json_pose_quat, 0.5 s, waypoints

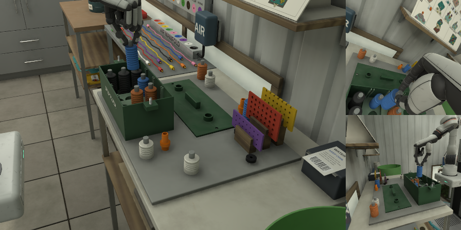R 556 257 257, 14 -5 -99, 91 -38 15, 2, tips 22 49 176, 23 80 178, 10 65 89, -15 61 80, -31 59 72. Base. Camera 321 -763 612, 30 80 -52, 94 -35 0
{"arm": {"position": [0.556, 0.257, 0.257], "rotation": [0.062, 0.829, 0.554, 0.045], "gripper": 0.002, "thumb": [0.022, 0.049, 0.176], "index": [0.023, 0.080, 0.178], "middle": [0.010, 0.065, 0.089], "ring": [-0.015, 0.061, 0.080], "little": [-0.031, 0.059, 0.072]}, "base": [0.000, 0.000, 0.000]}

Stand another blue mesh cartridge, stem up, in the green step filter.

{"arm": {"position": [0.546, 0.258, 0.251], "rotation": [0.060, 0.830, 0.553, 0.038], "gripper": 0.000, "thumb": [0.023, 0.060, 0.173], "index": [0.025, 0.069, 0.174], "ring": [-0.015, 0.062, 0.079], "little": [-0.030, 0.059, 0.072]}}
